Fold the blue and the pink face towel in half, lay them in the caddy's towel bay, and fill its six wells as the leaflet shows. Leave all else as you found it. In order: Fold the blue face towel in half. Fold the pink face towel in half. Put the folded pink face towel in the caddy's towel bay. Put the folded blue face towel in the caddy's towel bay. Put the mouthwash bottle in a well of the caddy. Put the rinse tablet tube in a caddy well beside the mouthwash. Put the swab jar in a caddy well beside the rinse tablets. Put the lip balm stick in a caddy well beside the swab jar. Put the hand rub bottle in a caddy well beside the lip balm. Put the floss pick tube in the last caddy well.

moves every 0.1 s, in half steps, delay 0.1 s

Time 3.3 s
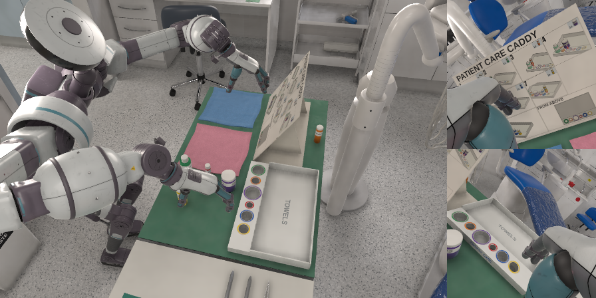C547 R473704392501600500600499498119t521486652i530630654m506630655e356622325 L510699523499600500400499503119t522514652i530370654m506370654e440688622

hold
B496498500
B485493500
B470486500
B456480500
B448476499
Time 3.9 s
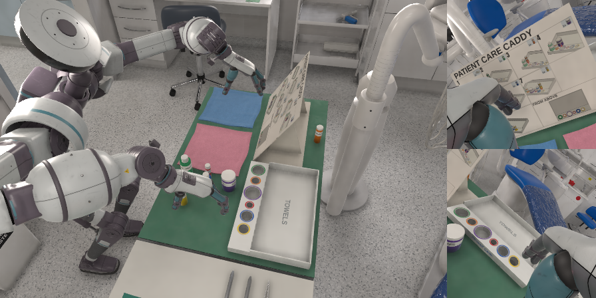C547 R466705389500600500600500498119t521486652i530630654m506630655e351622323 L503700520498600499400498503119t522514652i530370654m506370654e434688620

B446475499
B450476500
B459481500
B472487500
hold
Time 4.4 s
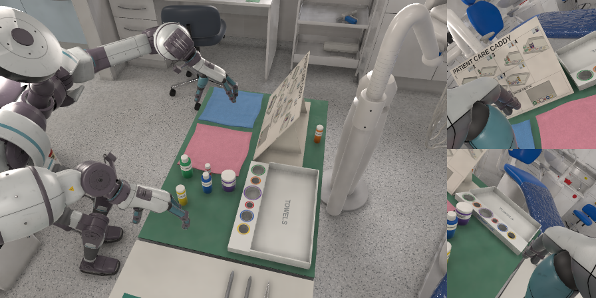C547 R440704377501600501600499497119t521486652i530630654m506630655e325622312 L477699508500600500400500503119t522514652i530370654m506370654e409688609

hold
hold
hold
hold
hold
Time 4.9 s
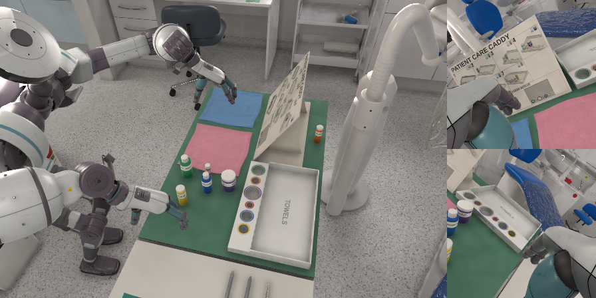C547 R440705378500600500600500497119t521486652i530630654m506630655e322622311 L477700508499600500400499503119t522514652i530370654m506370654e407688607

hold
hold
hold
hold
hold
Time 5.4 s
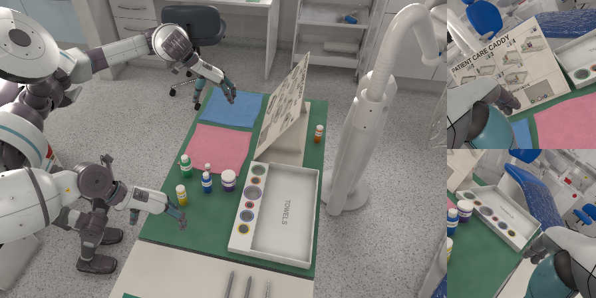C547 R439704377500600500600500497119t521486652i530630654m506630655e322622310 L476699508499600500400499503119t522514652i530370654m506370654e406688607

hold
hold
R500500497500502500500
R499500493
R496500490503504500500e490516493
R494500489503506500500e489522489
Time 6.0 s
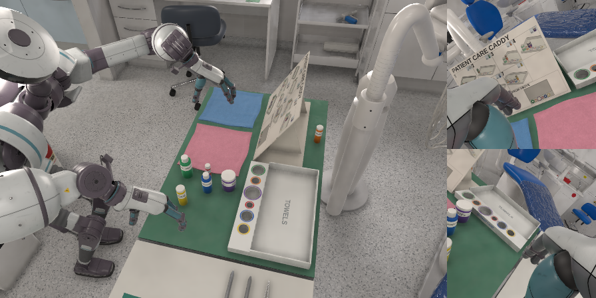C547 R439704377501600500600499497119t521486652i530630654m506630655e322622310 L476699508499600500400499503119t522514652i530370654m506370654e406688607

R496502487503506500500e489524489
R496502487503506500500e487522490
R494502486504508499500e483528489
R493500484504508499500e480534486
R495502483506508500500e486538486
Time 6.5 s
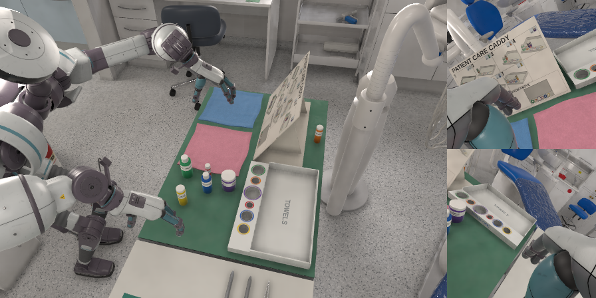C547 R438704374501600504600499491119t521486652i530630654m506630655e318629308 L476699508499600500400499503119t522514652i530370654m506370654e406688607

R494504486504510501500e492540486
R494506486504510501500e489542486
R494508489506510500500e489548486
R496508490507510501500e492554483
R496508493507510501500e495556483
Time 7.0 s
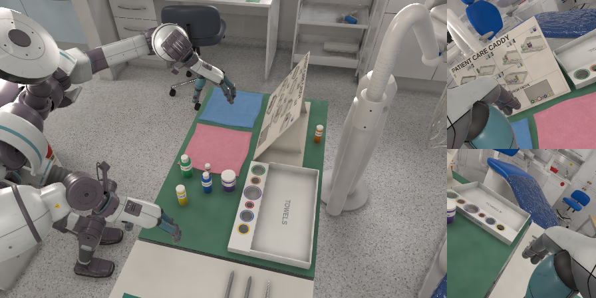C547 R436705370502600508599500483119t521486652i530630654m506630655e315640304 L476699508499600500400499503119t522514652i530370654m506370654e406688607

R497510497507508501500e500558486
R499512501507508501500e503562486
R500512506508508503500e506564486
R501510510508506503500e516564490
R503512514508504503500e520566492
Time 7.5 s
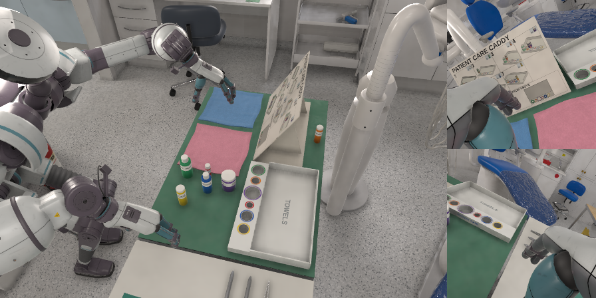C547 R436708370502599516597502475119t521486652i530630654m506630655e315654300 L476699508499600500400499503119t522514652i530370654m506370654e406688607

R504510518506504503500e526568492
R507510524506504503500e534566495
R510508530506504503500e540564498
R511506534506502503500e541562499
R511504537506500503500e549554502
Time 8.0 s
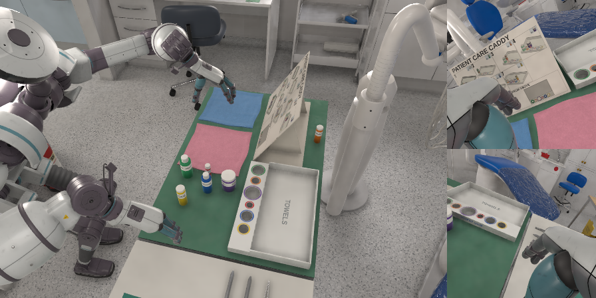C547 R437710375500598522596506472119t521486652i530630654m506630655e321670299 L476699508499600500400499503119t522514652i530370654m506370654e406688607

R512502541e551550503
R515498547503498503500e559544506
R514496551e566542511
R514496548500496503500e566536513
R512492550e569532516
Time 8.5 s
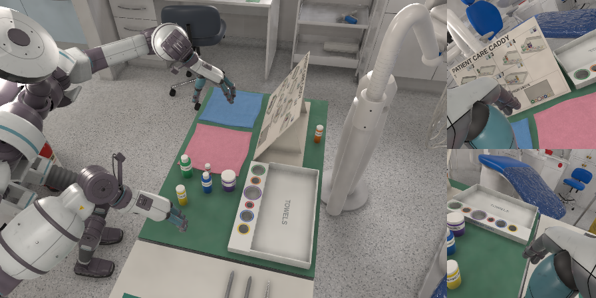C547 R440710385498597525596509473119t521486652i530630654m506630655e335682300 L476699508499600500400499503119t522514652i530370654m506370654e406688607

R514486551499496501500e572522519
R512486552496496501500e572512519
R511484551496494501500e568504520
R509484550494494500500e566500522
R511482548494494500500e566496525
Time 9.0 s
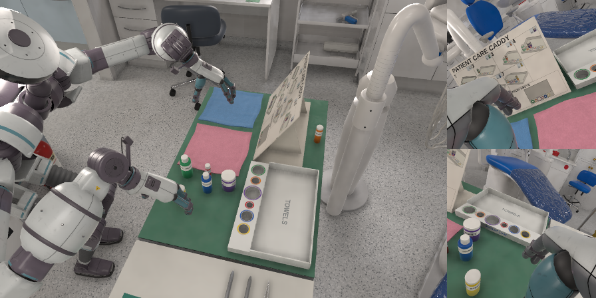C547 R443707398496597523597510476119t521486652i530630654m506630655e352687304 L476699508499600500400499503119t522514652i530370654m506370654e407688607

R509482547492496500500e569496525
R508480545492496500500e566486528
R504480544490496498500e561486525
R505476540492496497500e554482523
R502480537492496497500e551480526
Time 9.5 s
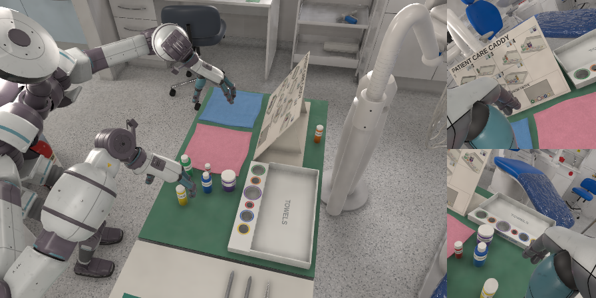C547 R445702410496599516598508479119t521486652i530630654m506630655e368684310 L476699508499600500400499503119t522514652i530370654m506370654e406688607

R504480533490496498500e546478522
R503480531490496498500e544476522
R501482530490498498500e542474523
R501482527492498497500e537474523
R500482523492498497500e530478516
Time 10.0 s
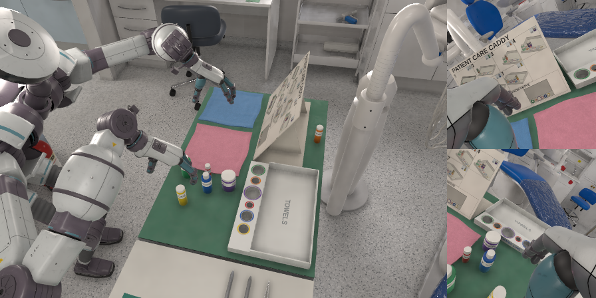C547 R446698417497600509598505482119t521486652i530630654m506630655e380679316 L476699508499600500400499503119t522514652i530370654m506370654e407688607

R500486517494498497500e525482520
R501486516494498497500e521486513
R500490514494498497500e518484513
R500492511e515488513
R500494508496500499500e513488510
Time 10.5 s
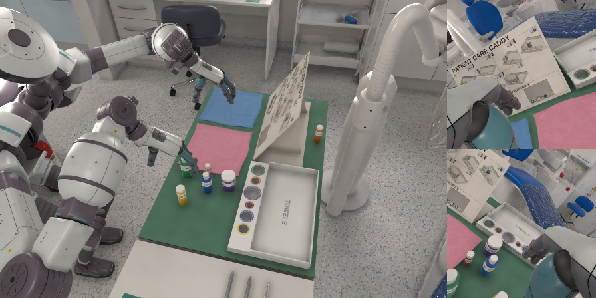C547 R446694422500600502599501483119t521486652i530630654m506630655e386674320 L476699508499600500400499503119t522514652i530370654m506370654e406688607

R500496506
hold
R500498500
hold
hold
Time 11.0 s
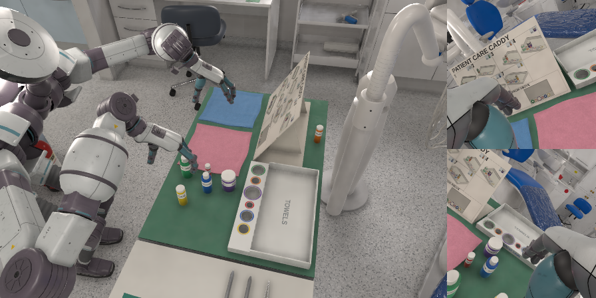C547 R446693423500600500599500483119t521486652i530630654m506630655e388673322 L476699508499600500400499503119t522514652i530370654m506370654e406688607

hold
R503504523t500502501i500498501m500497500 L500502514500502500500t500498501i500502501m500503500
R507510547t500506501i500494501m500494500 L500506531500504500500t500494501i500506501m500506500
R511514579t500509501i500491501m500491500e566482556 L497510554500506500500t500491501i500509501m500509500
R512516598t500510501i500491500m500490500e574466567 L496512568499508499500t500490501i500509500m500510500
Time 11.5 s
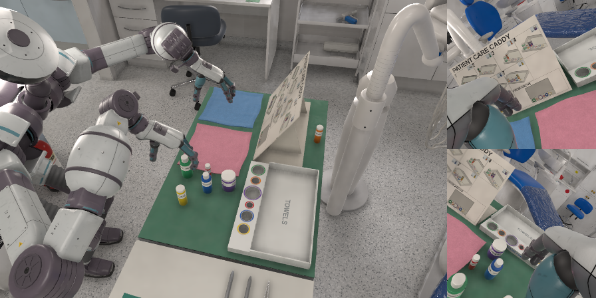C547 R447694429500600500599500483113t521491653i530624655m506626654e392673325 L476700511499600500400499505114t522509653i530376655m506374654e404688609

R512516609t500510500i500491500m500489500e578450580 L496512574499508499500t499490500i500509500m500511500
R512518612499500499500t500510500i500490500m500489500e578454588 L495512575499508499500t499490500i500510500m500511500
R513518610t500510500i500490500m500489500e571448590 L496512574500508500500t500490500i500510500m500511500
R513520610t500510500i500490500m500490500e565450595 L498512575501508499500t500490500i500510500m500510500
R513520610t500511500i500490500m500490500e563470595 L496514574500510497500t500489500i500510500m500510500
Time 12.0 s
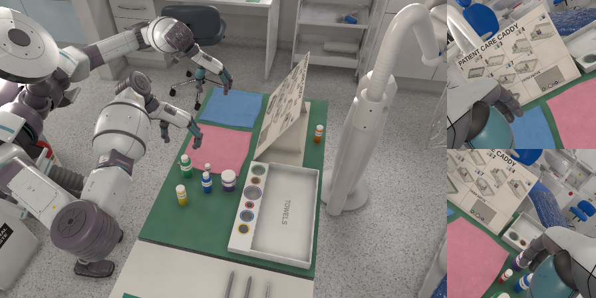C547 R451699456500600499598500483080t522507653i530608655m506608654e411662345 L475703530500600500401500512080t521493653i530392655m506392654e389688622

R513518610t500510500i500489500m500490500e557468601 L496512574499510499500t500490500i500511500m500511500
R512518609500498497500t500510500i500489500m500489500e548460601 L496514574499508499500t500491500i500511500m500511500
R514516609t500509500i500489500m500489500e544466602 L496512574499508499500t500491500i500511500m500511500
R512520609t500509500i500495500m500495500e543488607 L495512575500508500500t500491500i500505500m500505500
R513520610501500499500t500507500i500495500m500495500e540502606 L496512574500510500500t500492500i500505500m500505500
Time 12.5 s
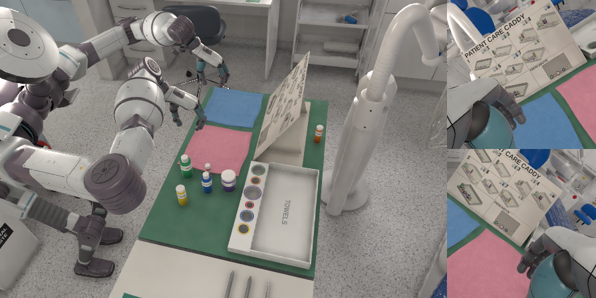C547 R454704483501600499599499483048t522523653i530591655m506591655e425653370 L474706548501600499402501520048t521478653i530409655m506409655e373687632

R514518609t500503500e534506606 L498512575499510499500t500499499i500504499m500502499
R514520609t500499500i500498500m500499500e529506606 L496514574500508497500t500501500i500502500m500501500
R512520609t500504499i500496499m500498499 L495512575500508497500t500498500i500501500m500501500
R512518609501500496500t500501500i500499500m500499500 L495512572500508500500t500494499i500503499
R513518608t500503500i500498500m500499500e513510608 L496512574500508500500t500499500i500501500
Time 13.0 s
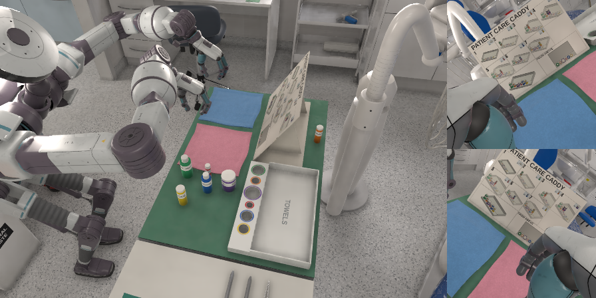C547 R458708511501600499599499483038t522528653i530586654m506588654e434654398 L474709567502600499404502528040t521473653i530413655m506412654e358683638

R512518603t499500500i500501500e507506602 L498512569499508499500t500500501i500499500
R510514585i500501500 L498510558499508499500t500501500
R506510561t500499500 L498508541
R504506530 L500502520501502499500
R503502509
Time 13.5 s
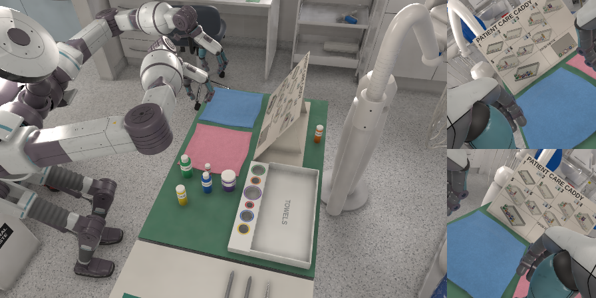C547 R460712532502600499599498483038t521529653i530587655m506587654e436656421 L474712580502600498406503534038t521471653i530413654m506412654e348680641

hold
hold
hold
R500518503 L501520504
R503538506500502500500 L503542506500502500500
